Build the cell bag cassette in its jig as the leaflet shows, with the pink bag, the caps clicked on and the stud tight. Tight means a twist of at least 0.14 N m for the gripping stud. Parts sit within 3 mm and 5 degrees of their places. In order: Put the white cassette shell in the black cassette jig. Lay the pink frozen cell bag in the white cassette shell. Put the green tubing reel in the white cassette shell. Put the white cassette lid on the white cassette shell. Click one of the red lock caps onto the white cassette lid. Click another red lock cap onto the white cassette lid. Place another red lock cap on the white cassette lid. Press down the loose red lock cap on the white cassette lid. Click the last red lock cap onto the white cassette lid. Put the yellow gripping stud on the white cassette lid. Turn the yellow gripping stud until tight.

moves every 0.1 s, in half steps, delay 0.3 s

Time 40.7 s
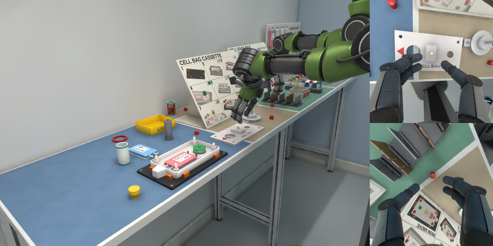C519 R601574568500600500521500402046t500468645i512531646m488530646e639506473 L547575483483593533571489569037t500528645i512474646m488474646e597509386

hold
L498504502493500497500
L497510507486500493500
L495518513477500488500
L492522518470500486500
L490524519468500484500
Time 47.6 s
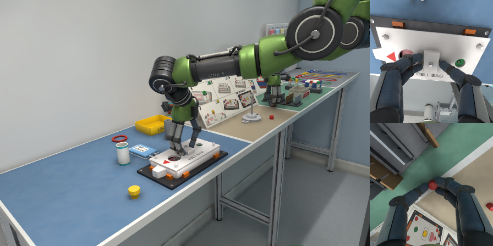C519 R600589568501600495521495402011t500486646i512515647m488515647e637507477 L496581435498600498567503574033t500525644i512475646m488475646e564502397

R495486495500498500500i500491496 L520450439503484516500i500499500m500499500
R481464490t500512495i500489496m500490496 L527462404505476525500t500502501
R456442477 L530476379507470531500
R427432464500498500500 L529486365509466535500
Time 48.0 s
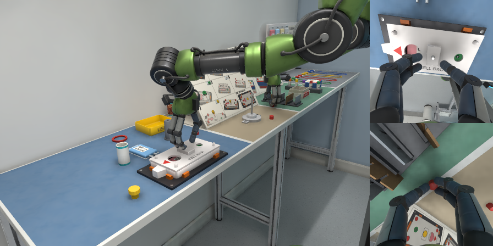C519 R600589568501600495521495402007t500489644i512513646m488513646e637507477 L496574433495600499566504575036t500526645i512474646m488474646e568503395

R404432453 L526492362509466535500
R391436447500496500500 L522496362511466534500
R386440442 L519498377509470531500
R383442441498496502500 L516498403507476525500
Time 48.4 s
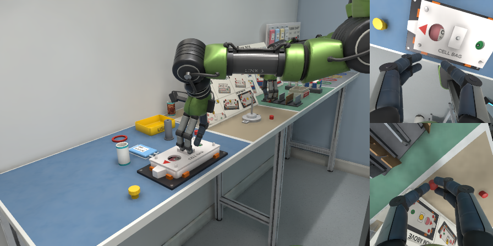C519 R593580564501600495522495403007t500489644i512513646m488513646e639507477 L500570414479598501551510585038t500528646i512473646m488473646e586508388

R384448435498496502500 L512498432506484519500
R385454430498496502500 L507498458505490513500
R388460424498496500500 L505498474
R390466417498496500500 L503500485501496504500
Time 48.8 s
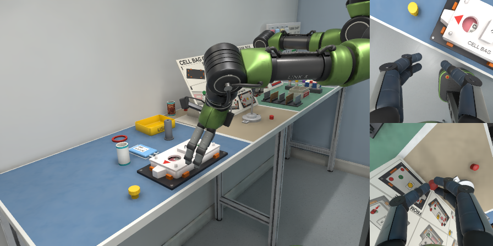C519 R574571555501600495524495403007t500489644i512513646m488513646e641507481 L503570395463593502535512593038t500528646i512473646m488473646e602508386

R395474408498494500500 L502500491
R399482401
R406490393498494502500
R411496390
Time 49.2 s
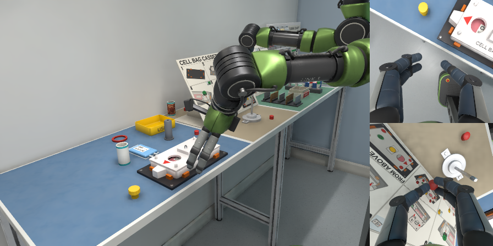C519 R556565542501600495526495404007t500489644i512513646m488513646e638508487 L504570391459591502531512594038t500528646i512473646m488473646e606508387

R416502385496494501500
R420506382
R423508379496494501500
R427512378
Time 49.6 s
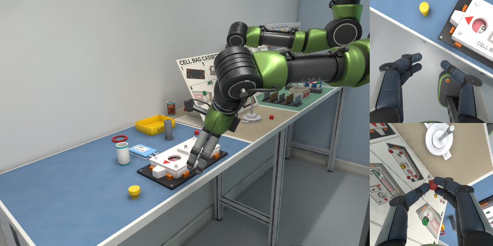C519 R541563525501600495529495404007t500489644i512513646m488513646e631509491 L504570391459591502531512594038t500528646i512473646m488473646e606508387

R431514378498494500500
R431516378
R433516377498494498500
R431516378
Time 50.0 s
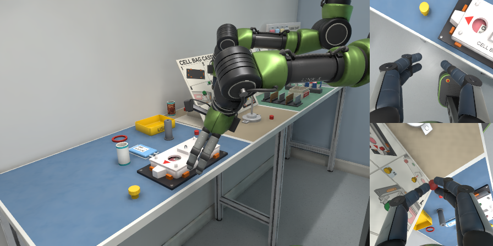C519 R528565505501600494532494405007t500489644i512513646m488513646e621508491 L504570391459591502531512594038t500528646i512473646m488473646e606508387

R431516378498494498500t500510496i500489495
R431516378
R434516379498494500500
R436518383
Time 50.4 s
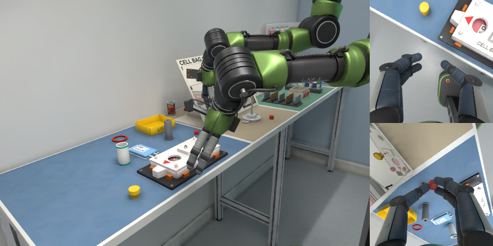C519 R517568485502600494534494406007t500489644i512513646m488513646e609506487 L504570390459591502531512594038t500528646i512473646m488473646e606508387

R446522399498496500500
R460526427
R476526456498498498500
R490522480
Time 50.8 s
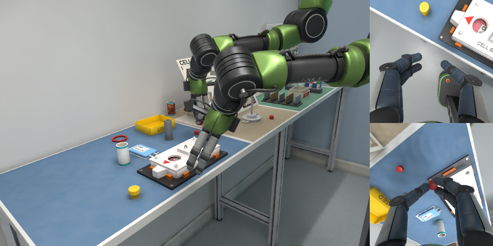C519 R506571466503600494537493407007t500489644i512513646m488513646e594500480 L504570390459591502531512594038t500528646i512473646m488473646e606508387

R498516492
R502510500
R502506502
R502502502500500502500
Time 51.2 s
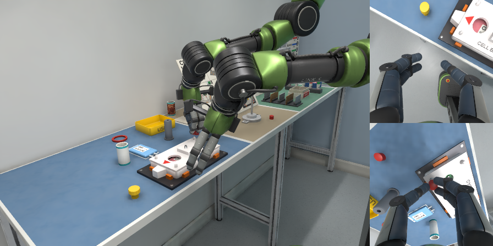C519 R502575458504600493538492408007t500489644i512512646m488513646e585495474 L503570390459591502531512594038t500528646i512473646m488473646e606508387

hold
hold
hold
hold
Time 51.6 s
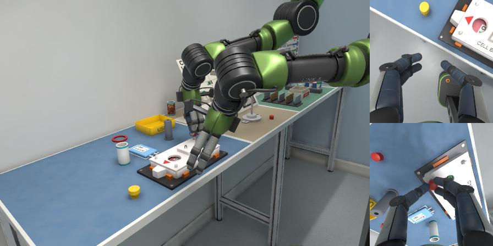C519 R502577458503600493538492408007t500489644i512512646m488513646e585494474 L504570390459591502531512594038t500528646i512473646m488473646e606508387

hold
R503498504
R503498505 L503498504
hold
R505498503i500490496m500489495
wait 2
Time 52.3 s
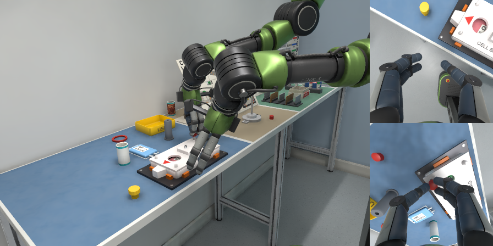C519 R502577458503600493538492408007t500489644i512512646m488513646e585495474 L504570390459591502531512594038t500528646i512473646m488473646e606508387

hold
R502508502498500500500
R502518502
R502526502
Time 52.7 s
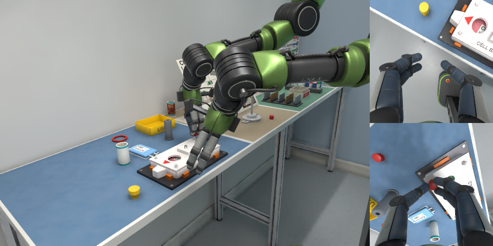C519 R502576459503600493538492408007t500488644i512512646m488512646e585495474 L504570391459591502531512594038t500528646i512473646m488473646e606508387

R502526502
R502520502
R502514502
L502498502
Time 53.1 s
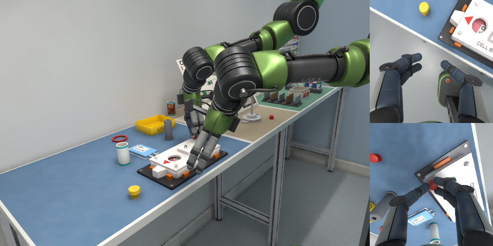C519 R502579459503600492538492408007t500488644i512512646m488512646e585494474 L504570391459591502531512594038t500528646i512473646m488473646e606508387

hold
hold
hold
R504504501t500505498i500495498m500495498 Lt500499500i500501500m500501500
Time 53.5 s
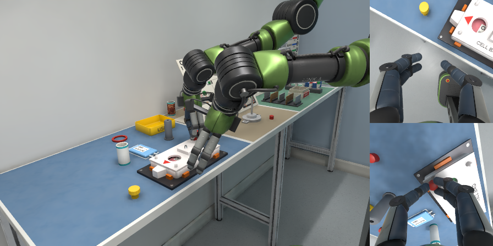C519 R502581458503600492538492408006t500489644i512512646m488512645e583494474 L504570391459591502531512594038t500528646i512473646m488473646e606508387

R504498501t500499500i500499500m500499500 Lt500494498i500504499m500504499
Rt500498500i500501500m500501500 Lt500498500i500501500m500501500
R502496500t500497500i500502500m500502500 L503498505t500494498i500505499m500505499
R502482502t500497500i500504500m500504500 L505498532506494499500t500499501i500502501m500502501
R506468501t500492500i500508500m500508500 L508496566511488496500t500497500i500503500m500503500
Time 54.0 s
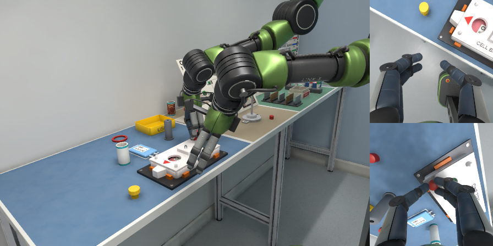C519 R502580458503600492538492408008t500487644i512513646m488513645e584494474 L504570391459591502531512594033t500525645i512475646m488475646e606508387

R522456508501500504500t500492501i500509500m500510501 L511496602517482494500t500501501i500500501m500500501
R546454515500502508500t500493501i500506500m500506501 L512496626521478493500
R579464526501504512500i500502501 L515496640523474491500
R607474535501506516500 L515496646525474491500
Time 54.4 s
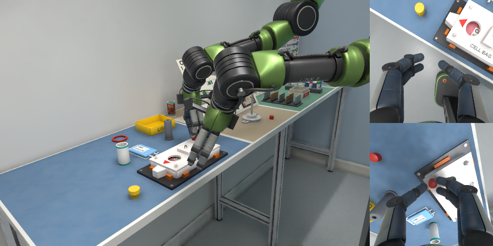C519 R502578458503600492538492408019t500482644i512519646m488518645e585495474 L504570397460592503527508596028t500522645i512478646m488478646e607508387

R625486541502506518500 L515496646525474491500
R632492544502506520500 L513498647525474491500
R634494545502506520500 L513498647524474489500
R636494545502508520500 L513498647524474489500
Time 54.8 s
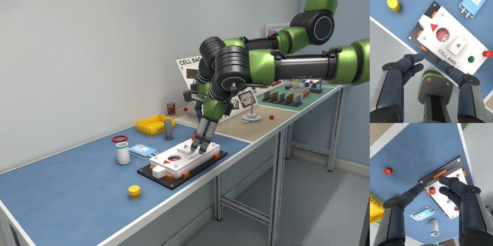C519 R514572462496600493536495407028t500477645i512523647m488523646e600502479 L505569418464593509514496599029t500523645i512477647m488477647e608508385

R636494545500508518500 L513498647524472487500
R634494545500508518500 L513500647524472487500
R634494545500506518500 L513502647522472487500
R634496543500506518500 L513506647522474487500
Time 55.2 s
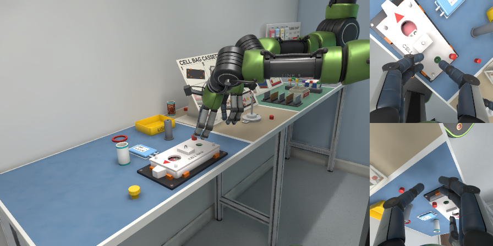C519 R535571470484599494533499406028t500477645i512522647m488523646e625508488 L507569442467593515499484599029t500523645i512477647m488477647e605508383

R628496543502506518500 L510514643522474487500
R618496538501506516500 L508520635522476487500
R594496531501504514500 L507522611518480488500
R570496522500504510500 L505522583514484491500
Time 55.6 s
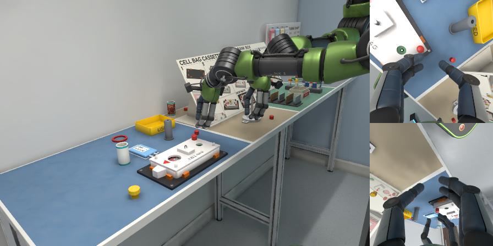C519 R556570477474596495529503404028t500477645i512522647m488523646e649506500 L508570466472594521482473595029t500523645i512477647m488477647e597509386

R544498513499502506500 L503516551509490494500
R526498507 L502512528505494497500
R516498501 L501506516
R510498500 L502504508502498500500
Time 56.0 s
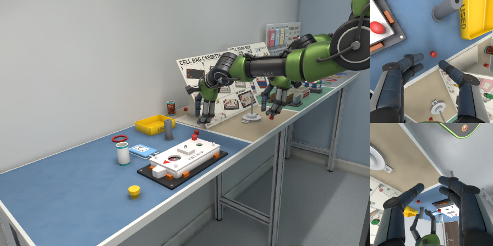C519 R570570482466594496527505404028t500477645i512522647m488523646e664500511 L509574483475593527470466589029t500523645i512477647m488477647e589508393

L501500504502498500500
hold
hold
hold
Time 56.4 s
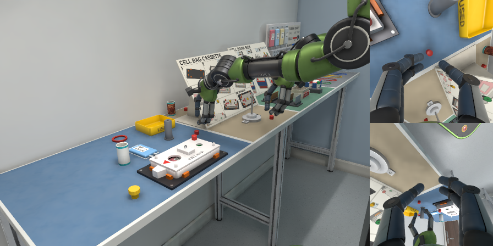C519 R573570483466594496526505404028t500477645i512522647m488523646e667498514 L509575486475593528467465588029t500523645i512477647m488477647e587507396

hold
hold
R501500496
L501500496
R501500496
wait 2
L498504502492500493500
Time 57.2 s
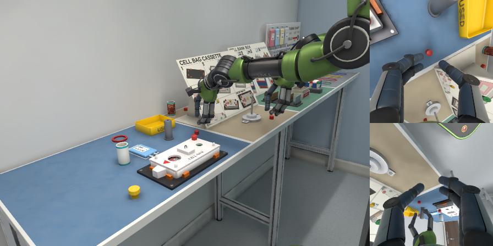C519 R573570483466594496526505404028t500477645i512522647m488523646e667498514 L509575487475593528467465588029t500523645i512477647m488477647e587507396

L495510505485500487500
L490516512475500481500
L488520513471500478500
L487522515468500476500
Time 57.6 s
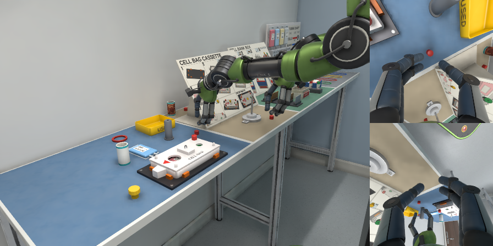C519 R573570483466594496526505404028t500477645i512522647m488523646e667498514 L509576486477594526466467588029t500523645i512477647m488477647e587507396

L487524515468498474500
L487528515468498476500
L488532513471498478500
L493540508478500484500
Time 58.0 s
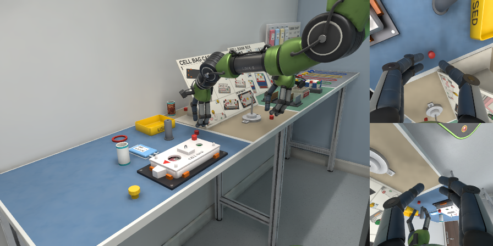C519 R573570483466594496526505404028t500477645i512522647m488523646e667498514 L507580488489599512463485592029t500523645i512477647m488477647e579505405

L497542505
L500534500
L502518498498500498500
hold
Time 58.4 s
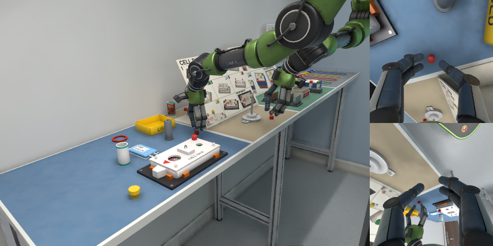C519 R573570483466594496526505404028t500477645i512522647m488523646e667498515 L505586490501600496462504592029t500523645i512477647m488477647e568498416

hold
hold
hold
hold
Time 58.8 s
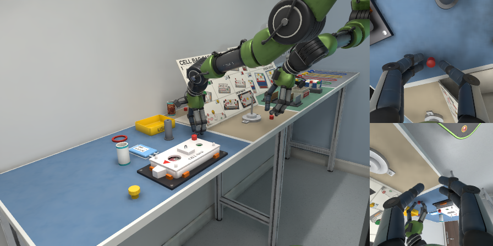C519 R573570483466594495526505404028t500477645i512522647m488523646e667498515 L505589490502600495462506592029t500523645i512477647m488477647e565496420

hold
L500498500
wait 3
Lt500496501i500505500m500505500
Lt500489501i500513500m500513500
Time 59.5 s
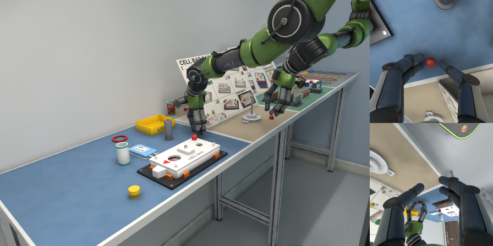C519 R573570483466594495526505404028t500477645i512522647m488523646e667498515 L505589491502600495462506592029t500523645i512477647m488477647e565496420

Lt500493500i500506500m500506500
Lt500495498i500505498m500505498
Lt500495499i500504499m500504499
Lt500495499m500505499
Lt500491497i500507498m500507498
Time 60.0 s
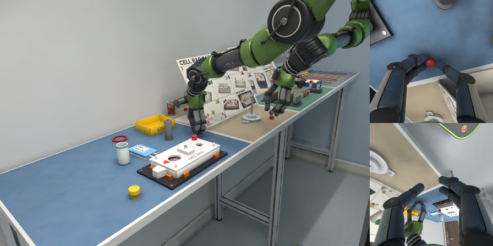C519 R573570483466594495526505404028t500477645i512522647m488523646e667498515 L505589491502600495462506592014t500516646i512485647m488485647e564496420

Lm500508498
L501494496t500491496i500507497m500508497
L497476486m500509497
L489452470
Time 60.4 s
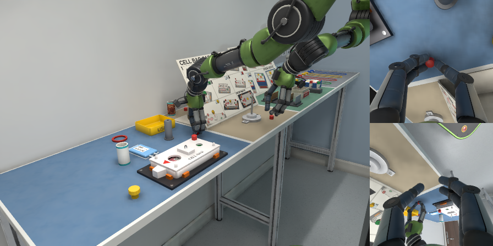C519 R573570483466594495526505404028t500477645i512522647m488523646e667498515 L505589491502600495462506592010t500513645i512487646m488486647e564496420

L479436439
L471430412
L465434391t500491496i500507497m500509496
L461438382t500489496i500508497m500510496
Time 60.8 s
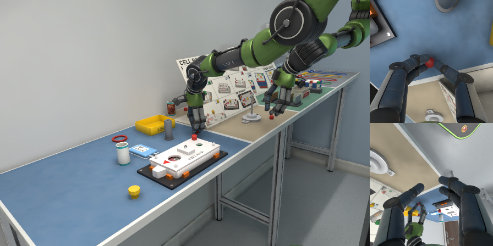C519 R573570483466594495526505404028t500477645i512522647m488523646e667498515 L504586489502600495462506592008t500512645i512488646m488487647e566497418

L460446378t500488495i500509496m500511495
L461454373
L464464371
L466472366i500509497
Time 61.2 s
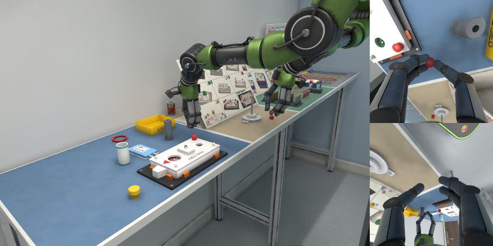C519 R573570483466594495526505404028t500477645i512522647m488523646e667498515 L499575474502600495462505592008t500512645i512488646m488487646e571502407

L470482365
L473492363
L477502364496500499500
L484510364
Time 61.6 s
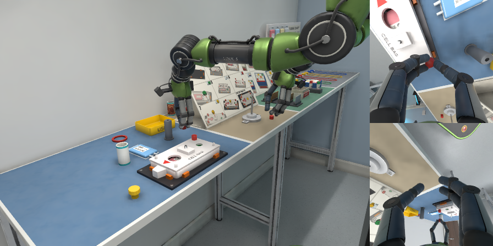C519 R573570483466594495526505404028t500477645i512522647m488523646e667498514 L493569454502600495462505592007t500512645i512488646m488488646e574505398

L489518369t500493497i500506498m500508497
L495524378t500491497i500507498
L497530409t500493497i500506498
L500532441m500507497
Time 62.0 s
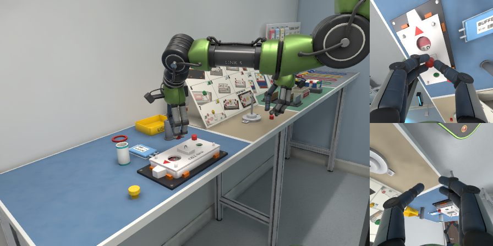C519 R573570483466594495526505404028t500477645i512522647m488523646e667498514 L489569431502600494462506592007t500512645i512488646m488488646e577506392

L500528471t500492497
L501522487
L501512496
L502508500
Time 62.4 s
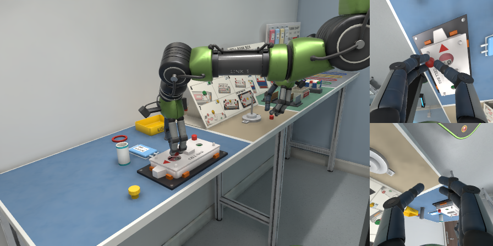C519 R573570483466594496526505404028t500477645i512522647m488523646e667498514 L488573415503600494462507592008t500513645i512488646m488488646e578507389

hold
hold
L502498500
hold
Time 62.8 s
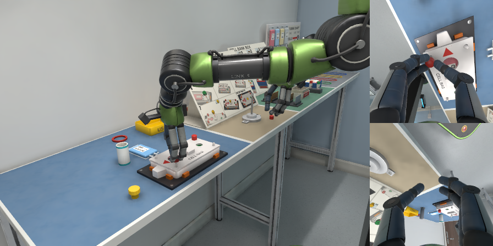C519 R573570483466594496526505404028t500477645i512522647m488523646e667498514 L488576414503600493462507592008t500513645i512488646m488487646e578506389

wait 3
L504500499
hold
hold
L502498500
hold
hold
L500508498498500498500
L498520498496500499500
L498528498
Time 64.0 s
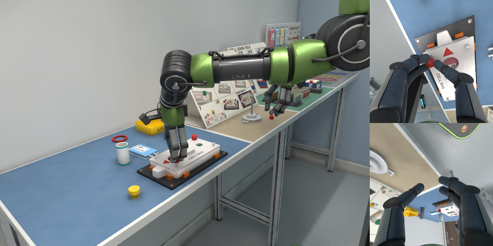C519 R573570483466594496526505404028t500477645i512522647m488523646e667498514 L488576414503600493462507592008t500513645i512488646m488487646e578507389

L498528498496500501500
L500522500
L502514500
L502512500t500491497i500508497m500509497
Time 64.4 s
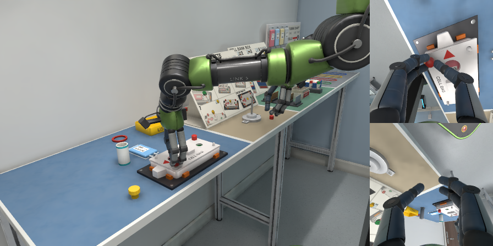C519 R573570483466594496526505404028t500477645i512522647m488523646e667498514 L488579413503600492462509592008t500512645i512488646m488487646e577506389

Lt500491496i500509496m500510497
L502510498t500490496i500511496m500512496
hold
hold
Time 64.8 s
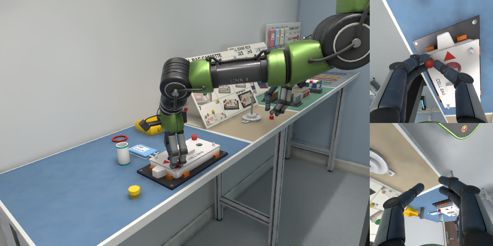C519 R573570483466594496526505404028t500477645i512522647m488523646e667498514 L488581414503600491462510592007t500511644i512488646m488487646e576506389

L502504498t500495498i500505498m500506498
L502498500t500501500i500501500m500500501
Lt500502500i500498500m500498500
L502496500t500502500i500497500m500497500
L502484500t500503500i500496500m500496500
L504466499500502500500t500508500i500492500m500492500
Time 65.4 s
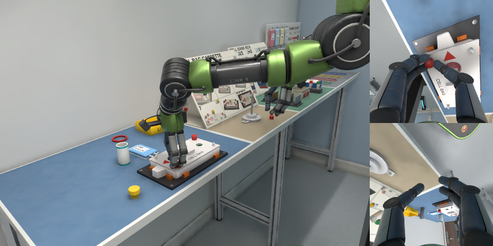C519 R573570483466594496526505404028t500477645i512522647m488523646e667498514 L488581414503600491462510592008t500512644i512488646m488486646e576506389

L508452500503514505500t500508501i500491500m500492500
L519448502508528511500t500507501i500494500m500496500
L529452504514548518500t500504501
L538460504519564525500
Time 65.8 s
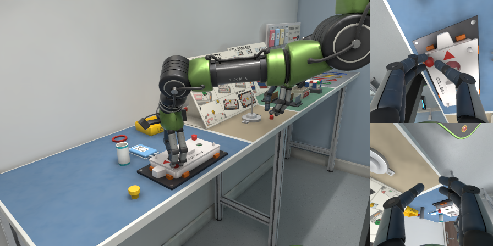C519 R573570483466594496526505404028t500477645i512522647m488523646e667498514 L488579414503600491462510592017t500516644i512483646m488482647e577506389

L542464505519574531500
L542466507518578535500
L542466507514578538500
L544468507511578541500
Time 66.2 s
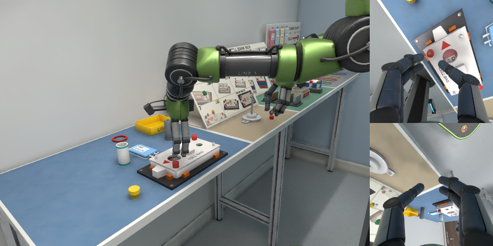C519 R573570483466594496526505404028t500477645i512522647m488523646e667498515 L491571414493600497483502599029t500523645i512478646m488477647e583507388

L544468507507576543500
L545468509504574546500
L543468509500572549500
L542470507496568550500
